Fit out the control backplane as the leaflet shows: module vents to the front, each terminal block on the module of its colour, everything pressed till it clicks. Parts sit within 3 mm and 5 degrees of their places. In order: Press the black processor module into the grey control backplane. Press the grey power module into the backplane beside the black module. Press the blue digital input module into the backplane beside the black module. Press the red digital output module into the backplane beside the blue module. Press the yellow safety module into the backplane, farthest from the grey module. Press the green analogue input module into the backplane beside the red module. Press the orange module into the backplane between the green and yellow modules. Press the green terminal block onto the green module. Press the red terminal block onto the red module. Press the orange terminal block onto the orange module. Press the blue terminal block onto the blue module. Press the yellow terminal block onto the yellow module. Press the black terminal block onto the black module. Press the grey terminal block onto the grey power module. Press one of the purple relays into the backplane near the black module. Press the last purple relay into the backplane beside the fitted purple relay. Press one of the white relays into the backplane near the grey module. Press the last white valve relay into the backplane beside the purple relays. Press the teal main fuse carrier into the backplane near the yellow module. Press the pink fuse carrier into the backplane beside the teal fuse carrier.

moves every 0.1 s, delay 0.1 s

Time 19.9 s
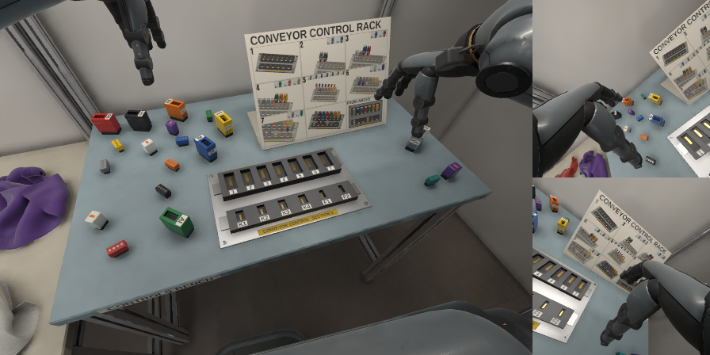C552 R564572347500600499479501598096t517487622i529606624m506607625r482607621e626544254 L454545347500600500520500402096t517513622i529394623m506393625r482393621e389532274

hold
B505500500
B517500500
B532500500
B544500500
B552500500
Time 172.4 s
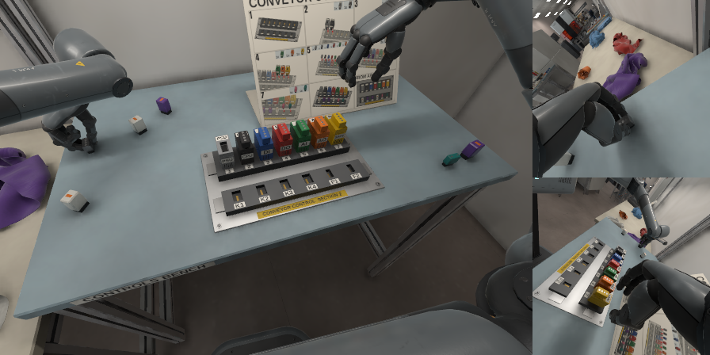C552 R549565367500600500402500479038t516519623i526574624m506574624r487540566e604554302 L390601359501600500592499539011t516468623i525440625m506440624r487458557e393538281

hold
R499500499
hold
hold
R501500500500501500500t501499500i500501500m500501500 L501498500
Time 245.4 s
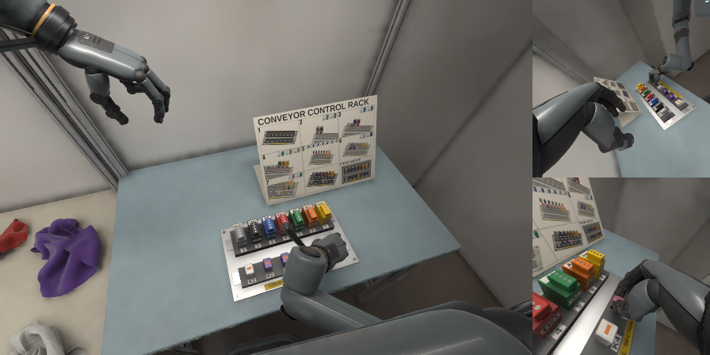C552 R537663317491595531593497536007t517535623i525560624m506558625r486542556e589614238 L444566339500600500403500477044t517483623i526423624m506423625r487460567e379541261

R501503500
R501503500
R500503500
hold
hold
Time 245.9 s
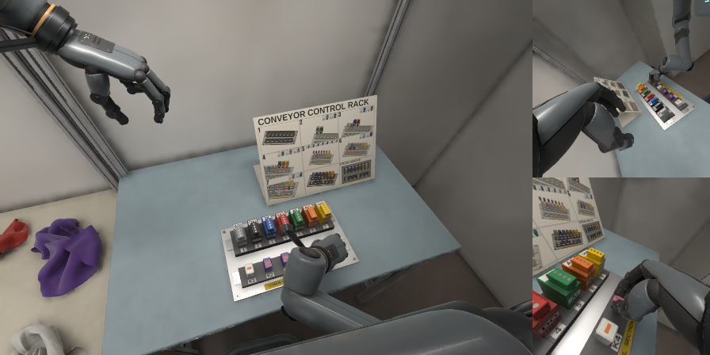C552 R537664317491594532593497536007t517535623i525560624m506558625r486542556e589614239 L444566339500600500403500477044t517483623i526423624m506423625r487460567e379541261

R500503500500496499500
R500504500501494499500
R499504500501501500500e500500502
R499504499500508500500e490506502
R499503500499504500500
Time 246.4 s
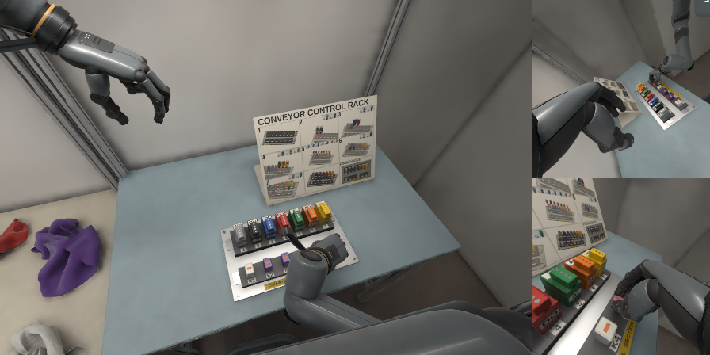C552 R537664317491594533592495538007t517535623i525560624m506558625r486542556e590614239 L444566339500600500403500477044t517483623i526423624m506423625r487460567e379541261

R500503501499498500500
R500503501500497500500
hold
R500504500
hold
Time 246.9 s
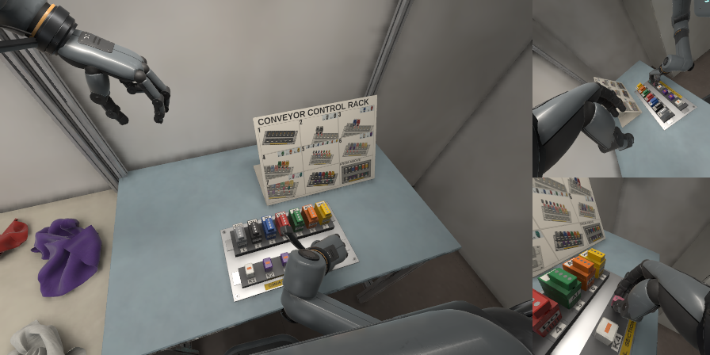C552 R537664317492594533593495537007t517535623i525560624m506558625r486542556e589614239 L444566339500600500403500477044t517483623i526423624m506423625r487460567e379541261

R499503500
R499501500
R500499500
R500498500
R499499500
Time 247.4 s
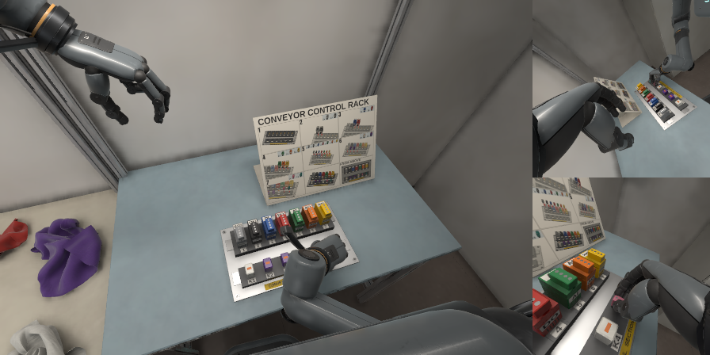C552 R537664316492594533593495537007t517535623i525560624m506558625r486542556e589614239 L444566339500600500403500477044t517483623i526423624m506423625r487460567e379541261

R499501500
R499503500
R500504500
R500504500
R501504500500500500500
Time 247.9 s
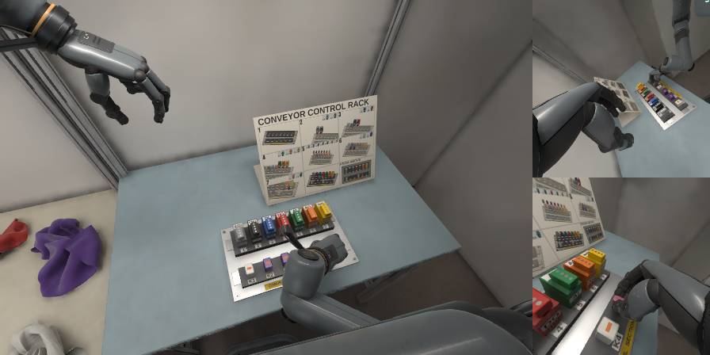C552 R537664317492594533593495537007t517535623i525560624m506558625r486542556e589614239 L444566339500600500403500477044t517483623i526423624m506423625r487460567e379541261

hold
R502502501
hold
R502501500
R502501498
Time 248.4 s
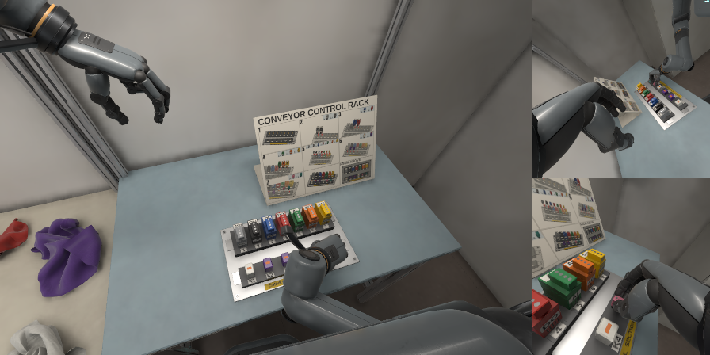C552 R537664317491594534593495537007t517535623i525560624m506558625r486542556e590614238 L444566339500600500403500477044t517483623i526423624m506423625r487460567e379541261

hold
R499500499t505538480i498477490m500476485
R498499499
R498501499
R498502499
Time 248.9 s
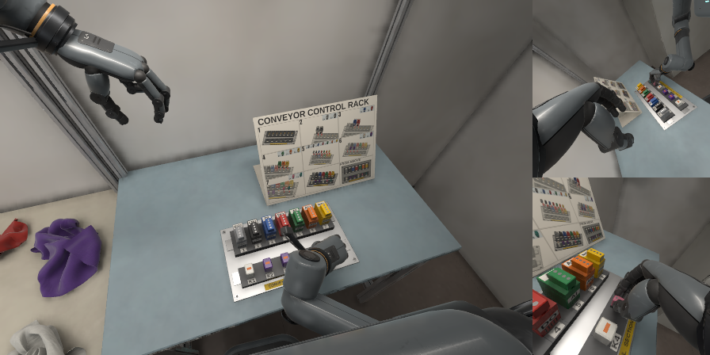C552 R537664316492594533593495537007t517535623i525560624m506558625r486542556e589614238 L444566339500600500403500477044t517483623i526423624m506423625r487460567e379541261

R499503499
R499504500
R498504499
hold
R499504500
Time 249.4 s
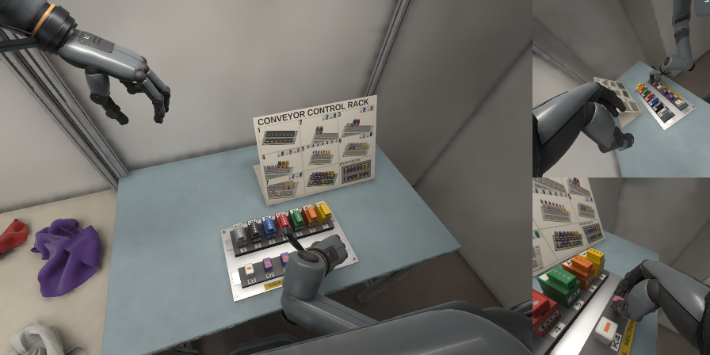C552 R537665316492594534593495536007t517535623i525560624m506558625r486542556e589614238 L444566339500600500403500477044t517483623i526423624m506423625r487460567e379541261

R500503500
hold
hold
R500504500500500499500
R500505500500501498500
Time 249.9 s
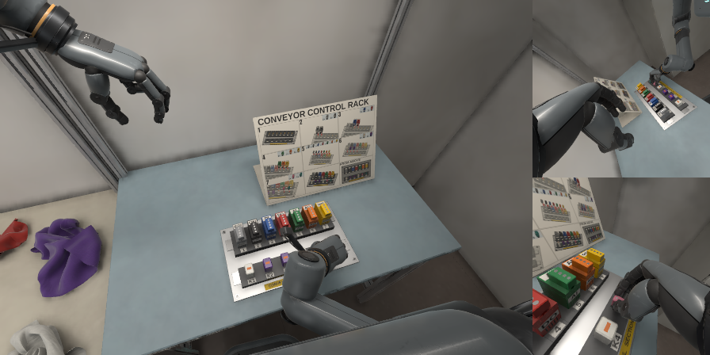C552 R537665316492594534593495536007t517535623i525560624m506557624r486542556e589614238 L444566339500600500403500477044t517483623i526423624m506423625r487460567e379541261

R500505500499501498500
R500506500499500498500
R500507500
R501508499499500499500
R501509499499501499500
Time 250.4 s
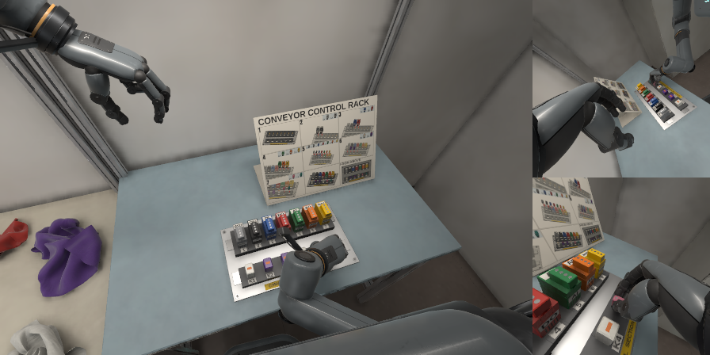C552 R537665317496594534593491536007t517535623i525560624m506557624r486542556e588615239 L444566339500600500403500477044t517483623i526423624m506423625r487460567e379541261

R501509499498501498500
R501510499t506541476i498479490m500479488
R501511500497500499500
R502511499497500499500
R502511499497500499500
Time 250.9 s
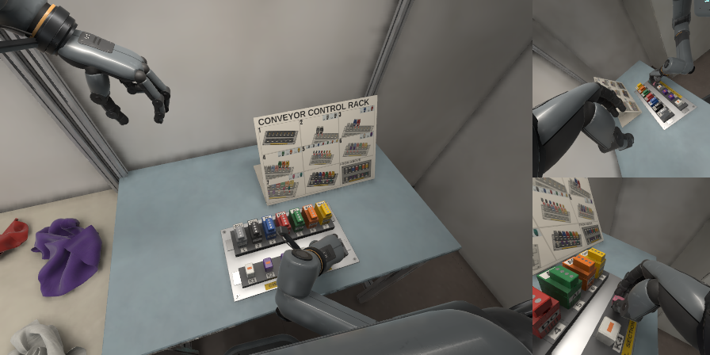C552 R537665317498594533593490535007t518536623i525561624m506557624r486542556e587616240 L444566339500600500403500477044t517483623i526423624m506423625r487460567e379541261

R502512499497500498500
R502512499496500498500
R502511499496500498500
R503511499496500498500
R503510499
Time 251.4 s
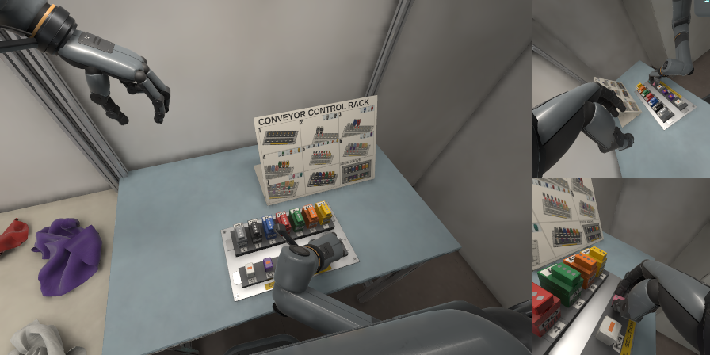C552 R537665317501596529593488536007t518536622i525561624m506558624r486542556e585617242 L444566339500600500403500477044t517483623i526423624m506423625r487460567e380541261

R503507498
R502505498
R502505499
R502504499499500500500
hold
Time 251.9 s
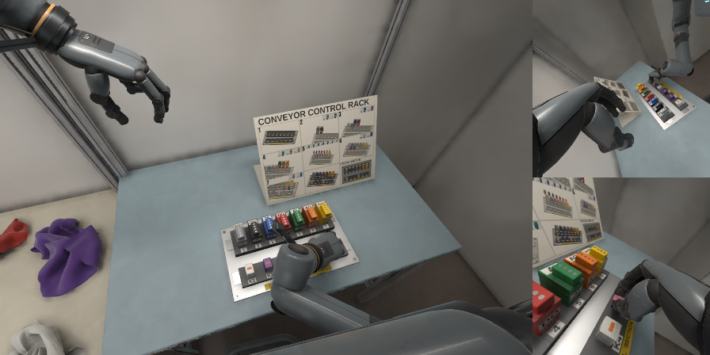C552 R537665317502596527593488536007t518536622i525561624m506558624r486542556e584617242 L444566339500600500403500477044t517483623i526423624m506423625r487460567e379541261

hold
hold
R502503499
hold
R502504499
R501503499
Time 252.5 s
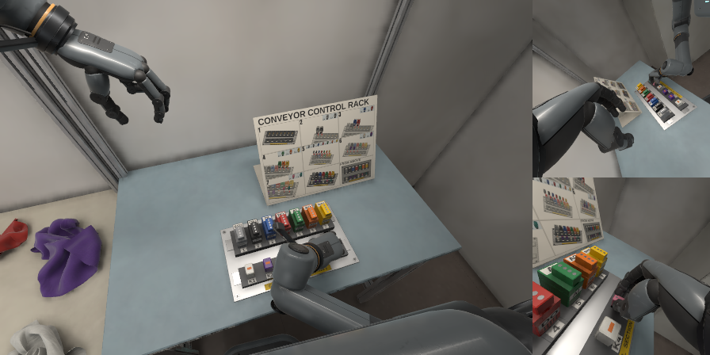C552 R537665317502596527593488536007t518536622i525561624m506558624r486542556e584617242 L444566339500600500403500477044t517483623i526423624m506423625r487460567e379541261

R501502499
hold
R501501501
hold
R502501500
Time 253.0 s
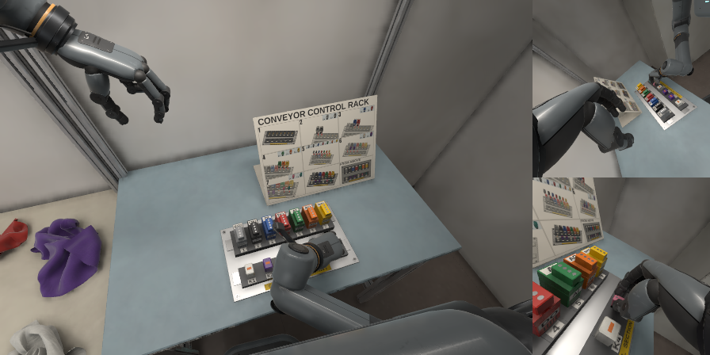C552 R537665317502596526593488536007t518536622i525561624m506558624r486542556e584617242 L444566339500600500403500477044t517483623i526423624m506423625r487460567e379541261

R501500499
hold
R501502499t506539478m500477487
hold
R501503499
